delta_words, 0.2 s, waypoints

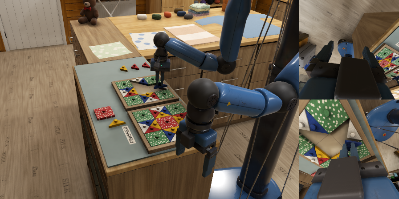R 61 664 1206, 0 100 0, 100 0 -5, 12. L 133 558 555, 0 100 0, -62 0 79, 94. Base. Camera 1610, 1 54 84, 100 -2 0

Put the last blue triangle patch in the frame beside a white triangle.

R left 1 down 14 near 1 tipaway 0 close 12 L right 0 B500500500
